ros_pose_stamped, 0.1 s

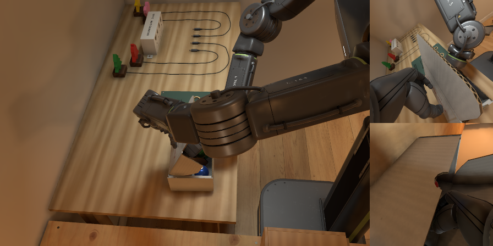R 517 30 58, 67 -41 -62, 45 89 -10, 3, tips 12 28 105, 13 50 106, 6 37 62, -8 34 55, -18 33 50. L 518 88 187, -12 25 -96, -6 96 26, 25, tips 12 -13 104, 12 -65 105, 5 -37 62, -8 -34 56, -18 -33 50. Base. Camera 344 646 983, 15 -61 -78, -99 -12 -10
right_pose: {position: {x: 0.5173, y: 0.0299, z: 0.0584}, orientation: {x: 0.189, y: 0.881, z: -0.142, w: 0.410}}
right_gripper: {position: 0.0033}
right_thumb: {thumb_x: 0.0123, thumb_y: 0.0276, thumb_z: 0.1052}
right_index: {index_x: 0.0130, index_y: 0.0502, index_z: 0.1062}
right_middle: {middle_x: 0.0055, middle_y: 0.0367, middle_z: 0.0620}
right_ring: {ring_x: -0.0080, ring_y: 0.0341, ring_z: 0.0553}
right_little: {little_x: -0.0179, little_y: 0.0328, little_z: 0.0501}
left_pose: {position: {x: 0.5176, y: 0.0882, z: 0.1870}, orientation: {x: 0.039, y: -0.989, z: -0.130, w: 0.056}}
left_gripper: {position: 0.0254}
left_thumb: {thumb_x: 0.0125, thumb_y: -0.0131, thumb_z: 0.1042}
left_index: {index_x: 0.0122, index_y: -0.0655, index_z: 0.1049}
left_middle: {middle_x: 0.0053, middle_y: -0.0368, middle_z: 0.0625}
left_ring: {ring_x: -0.0079, ring_y: -0.0339, ring_z: 0.0557}
left_little: {little_x: -0.0181, little_y: -0.0330, little_z: 0.0497}
base: {forward: 0.0000, left: 0.0000, turn_left: 0.000}

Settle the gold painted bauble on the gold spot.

right_pose: {position: {x: 0.5174, y: 0.0301, z: 0.0588}, orientation: {x: 0.189, y: 0.881, z: -0.142, w: 0.410}}
right_gripper: {position: 0.0000}
right_thumb: {thumb_x: 0.0133, thumb_y: 0.0326, thumb_z: 0.1032}
right_index: {index_x: 0.0140, index_y: 0.0442, index_z: 0.1042}
right_middle: {middle_x: 0.0055, middle_y: 0.0367, middle_z: 0.0621}
right_ring: {ring_x: -0.0080, ring_y: 0.0341, ring_z: 0.0554}
right_little: {little_x: -0.0177, little_y: 0.0329, little_z: 0.0501}
left_pose: {position: {x: 0.5176, y: 0.0880, z: 0.1870}, orientation: {x: 0.039, y: -0.989, z: -0.130, w: 0.056}}
left_gripper: {position: 0.0253}
left_thumb: {thumb_x: 0.0123, thumb_y: -0.0127, thumb_z: 0.1042}
left_index: {index_x: 0.0121, index_y: -0.0655, index_z: 0.1049}
left_middle: {middle_x: 0.0052, middle_y: -0.0368, middle_z: 0.0626}
left_ring: {ring_x: -0.0080, ring_y: -0.0339, ring_z: 0.0559}
left_little: {little_x: -0.0176, little_y: -0.0328, little_z: 0.0493}
base: {forward: 0.0002, left: 0.0001, turn_left: 0.000}
